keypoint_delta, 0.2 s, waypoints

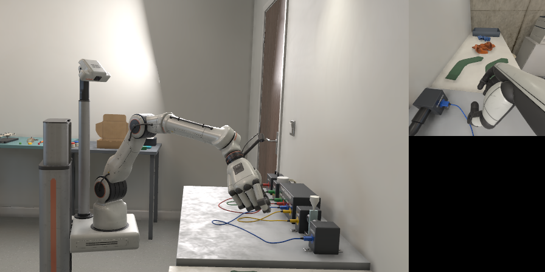R 223 373 1313, 55 83 -4, -14 4 -99, 25, tips 23 34 154, 23 99 157, 9 62 105, -14 57 94, -30 55 85. Base. Camera 507, 0 11 99, 100 -3 0

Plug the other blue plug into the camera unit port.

done
